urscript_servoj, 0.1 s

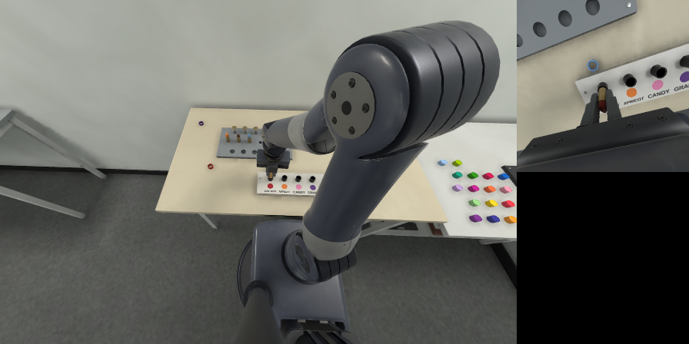R joints -22 21 116 0 44 24, 347 118 74, 0 0 -100, -3 -100 0, 14. Torso joints 505. Base. Camera 7 156 664, 50 2 -87, 4 -100 0
servoj([-0.3886, 0.3589, 2.0228, 0.0016, 0.7594, 0.4208])
rq_move(222)
set_torso([0.505])
set_base([0.000, 0.000, 0.0000])

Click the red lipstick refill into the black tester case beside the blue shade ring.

servoj([-0.3871, 0.3867, 2.0315, 0.0016, 0.7219, 0.4194])
rq_move(255)
set_base([0.000, 0.000, 0.0002])
